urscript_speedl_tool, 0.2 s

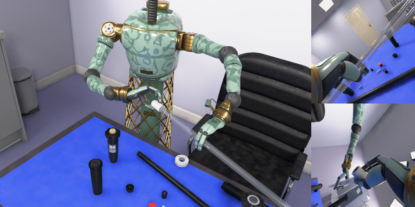R 41 604 891, 69 32 -64, 55 -81 19, 18, tips 13 23 104, 17 51 105, 4 56 104. L 186 671 746, -30 93 -21, 54 35 76, 0, tips 11 -41 100, 17 -40 103, 3 -41 102. Camera 848, 3 56 83, 100 -6 0

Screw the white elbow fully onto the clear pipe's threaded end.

speedl(in_tool([-0.002, 0.003, 0.000, 0.02, 0.03, 0.58]), a=5) # right
rq_move(248) # right
set_thumb([0.000, 0.000, 0.000]) # right
set_index([0.000, 0.000, 0.000]) # right
set_middle([0.000, 0.000, 0.000]) # right
speedl(in_tool([0.000, 0.000, 0.000, 0.00, 0.00, 0.00]), a=5) # left
rq_move(255) # left
set_thumb([0.002, -0.005, 0.001]) # left
set_index([0.000, 0.000, 0.000]) # left
set_middle([0.000, 0.000, 0.000]) # left
